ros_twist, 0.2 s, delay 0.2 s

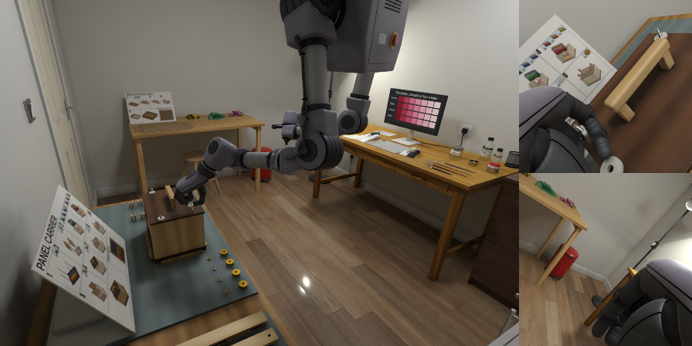R 464 -328 231, 17 -27 -95, 57 -76 32, 12, tips 15 34 124, 22 60 125, 5 61 126, -11 40 66, -27 38 60. L 309 411 196, 1 1 -100, -67 -74 -1, 7, tips 15 -30 108, 22 -59 110, 5 -45 63, -12 -42 56, -28 -40 52. Base. Camera -397 884 669, 60 -70 -39, -75 -66 2

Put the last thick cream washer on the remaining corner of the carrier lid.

right_twist: {linear: {x: 0.000, y: 0.000, z: 0.000}, angular: {x: 0.00, y: 0.00, z: 0.00}}
right_gripper: {position: 0.012}
right_thumb: {thumb_x: 0.000, thumb_y: 0.000, thumb_z: 0.000}
right_index: {index_x: 0.000, index_y: 0.000, index_z: 0.000}
right_middle: {middle_x: 0.000, middle_y: 0.000, middle_z: 0.000}
right_ring: {ring_x: 0.000, ring_y: 0.000, ring_z: 0.000}
right_little: {little_x: 0.000, little_y: 0.000, little_z: 0.000}
left_twist: {linear: {x: 0.001, y: 0.000, z: -0.022}, angular: {x: 0.00, y: -0.03, z: 0.00}}
left_gripper: {position: 0.000}
left_thumb: {thumb_x: 0.000, thumb_y: 0.000, thumb_z: 0.000}
left_index: {index_x: 0.000, index_y: 0.000, index_z: 0.000}
left_middle: {middle_x: 0.000, middle_y: 0.000, middle_z: 0.000}
left_ring: {ring_x: 0.000, ring_y: 0.000, ring_z: 0.000}
left_little: {little_x: 0.000, little_y: 0.000, little_z: 0.000}
cmd_vel: {linear: {x: 0.000, y: 0.000}, angular: {z: 0.00}}
